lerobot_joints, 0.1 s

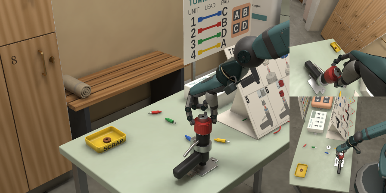R joints -20 -5 126 22 0, 473 164 156, 0 0 -100, 94 33 0, 16, tips -3 25 125, 34 67 125, 6 44 70. Torso joints 488. Camera -244 815 704, 75 -49 -44, -57 -82 -5
{"j1.pos": -19.6, "j2.pos": -5.2, "j3.pos": 125.8, "j4.pos": 22.3, "j5.pos": 0.2, "grip.pos": 17, "thumb_x.pos": -3.2, "thumb_y.pos": 24.6, "thumb_z.pos": 124.8, "index_x.pos": 34.2, "index_y.pos": 67.5, "index_z.pos": 125.3, "middle_x.pos": 6.1, "middle_y.pos": 44.3, "middle_z.pos": 69.8, "t1.pos": 488.2}

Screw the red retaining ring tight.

{"j1.pos": -19.7, "j2.pos": -5.2, "j3.pos": 125.8, "j4.pos": 22.3, "j5.pos": 0.2, "grip.pos": 5, "thumb_x.pos": 9.8, "thumb_y.pos": 31.6, "thumb_z.pos": 123.8, "index_x.pos": 24.2, "index_y.pos": 59.5, "index_z.pos": 122.3, "middle_x.pos": 6.1, "middle_y.pos": 44.3, "middle_z.pos": 69.9, "t1.pos": 488.2}
